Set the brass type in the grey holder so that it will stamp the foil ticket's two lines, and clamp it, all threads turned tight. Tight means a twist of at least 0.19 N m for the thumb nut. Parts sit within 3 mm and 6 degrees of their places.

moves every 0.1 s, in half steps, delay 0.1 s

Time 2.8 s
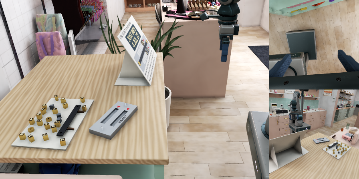C529 R581601486501600500527499596110e635516421

hold
B500500498
B500500492
B500500483
B500500473
B500500464
R502500501 B500500457
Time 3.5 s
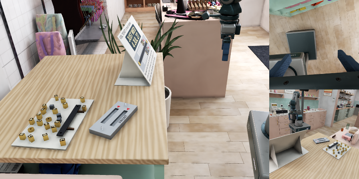C529 R584601488501600500531499595110e635516421

B500500450
B500500444
B500500437
B500500432
B500500427
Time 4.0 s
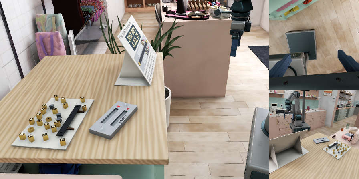C529 R599601497501600500548500588110e636516421

B500500423
B500500419
B500500417
R502500501 B500500415
B500500415
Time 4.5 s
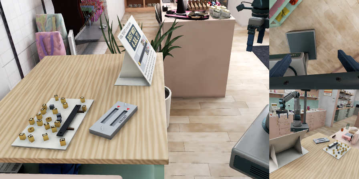C529 R623601504501600500571500570110e638516421

B500500415
B500500416
B500500418
B500500421
B500500426
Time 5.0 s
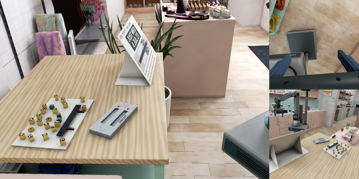C529 R651601504501600500589500545110e639516421

B500500430
B500500436
B500500442
B500500449
R497500501 B500500457
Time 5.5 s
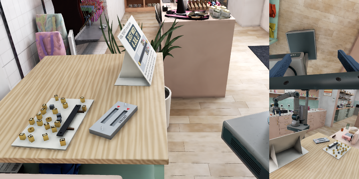C529 R672601498501600500598500522110e640516420

B500500465
B500500473
B500500480
B500500489
B501500498
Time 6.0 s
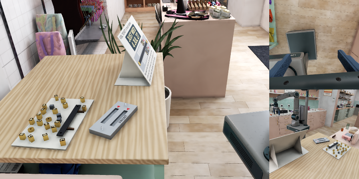C529 R682601493500600500600500510110e641516419

B502500507
R499500502 B505500515
B509500524
B512500532
R499500502 B515501539
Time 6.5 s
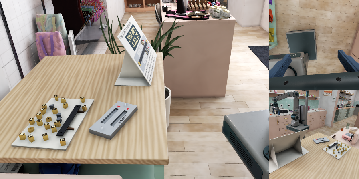C529 R679601496500600500599500512110e640516422

B518501545
B521501551
B523501556
B525501563
R498500499 B527502568
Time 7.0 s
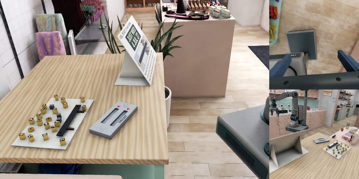C529 R663601512501600500596500529110e638516432

R497500501 B529502574
B530502577
B532503579
B533503582
B534503583
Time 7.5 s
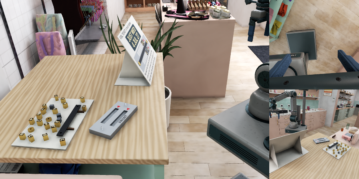C529 R632601531501600500584500554110e630516447

B534503583
B534503585
B533503584
B533503583
B532503580
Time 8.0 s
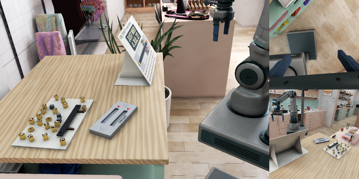C529 R592601542501600500563500578110e616516461

B531503578
B530503574
B529503569
B527502564
B524502558
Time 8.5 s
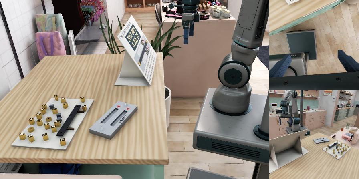C529 R554601540501600500538500593110e600516469

B522502554
B519502549
B517502542
R502500501 B514501534
B511501527
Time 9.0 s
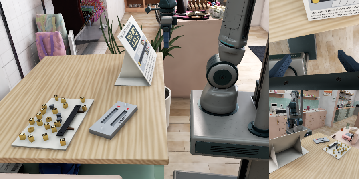C529 R529601532501600500519499598110e588516472

R502500501 B507501520
B504501514
hold
hold
hold
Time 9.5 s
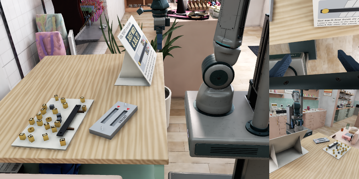C529 R522601529501600500513499599110e584516473

B500500500
R500502500
Re493486501
Re488472503
Re485464504
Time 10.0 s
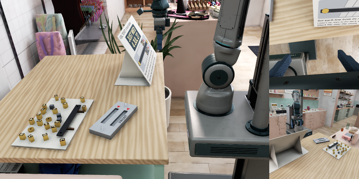C529 R522602529501600500513500599110e584515473

Re483464503
Re482462505
Re480462506
Re480464504
Re483470503
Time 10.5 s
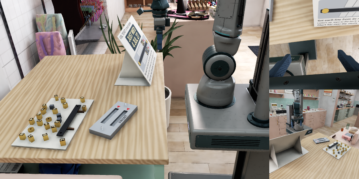C529 R522602529501600500513500599110e579505474

R500498500e488476503
Re492486503
hold
hold
R495498497500500500460
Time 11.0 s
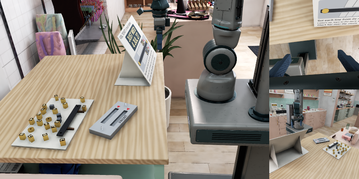C529 R522602529501600500513500599110e576499475

R487498490500500500460
R470500475500500500460
R452502457500502500460
R430506438500502500462
R412512423
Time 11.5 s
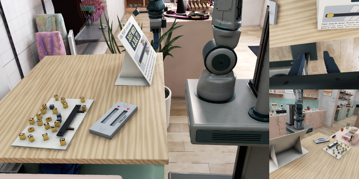C529 R516602524501600500514500599030e575499475

R405522416500502500500
R403532415
R401540414499502502500
R401544414
R399550413499502502500
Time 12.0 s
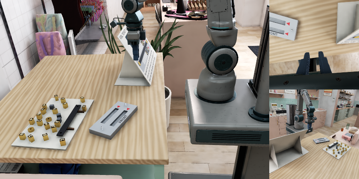C529 R491608503501600501515499599020e558500474

R399556413
R402558412
R401560414499502502500
R401560414
R399560413
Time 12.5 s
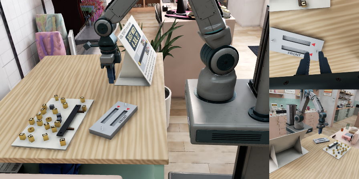C529 R465623480501600501517499599020e532508467

R399558413499502502500
R400556416e415568451
R406552418e424570451
R413546426499502502500e434570458
R432538444
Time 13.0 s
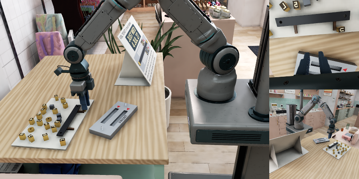C529 R439638457501600501518499598020e508525456

R452532462
R473522478
R488514492
R496506498
hold
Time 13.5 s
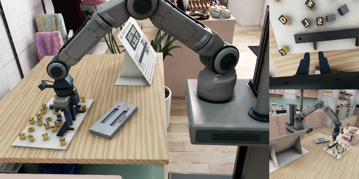C529 R428646447500600500519500598020e499536450

hold
hold
R491510509
R484522515
R488534512
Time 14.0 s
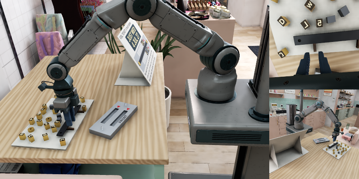C529 R426648448500600500519500598020e499536451

R496538503
R501530498
R500520500
hold
R500502500
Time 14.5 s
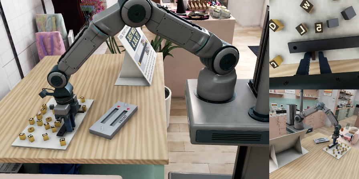C529 R425655449500600500519500598020e495541451

R500500500500500500480
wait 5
R501500503
R504500506
R510500516
R519500526
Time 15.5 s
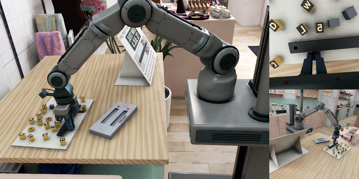C529 R425655449500600500519500598008e495541451

R527500541
R531500552
R535500563
R538500571501504498500
R536500574
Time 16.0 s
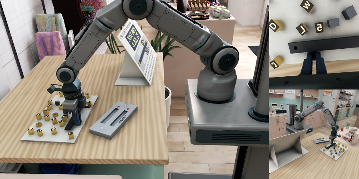C529 R432655459499600500517500599008e497536457

R533502575
R529502569
R526502563
R520502551
R516502541
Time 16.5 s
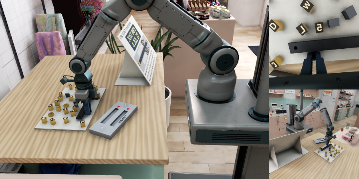C529 R439655476499600500517501599008e500532467

R510502525
R507502514
hold
hold
R500500500500500500500
hold
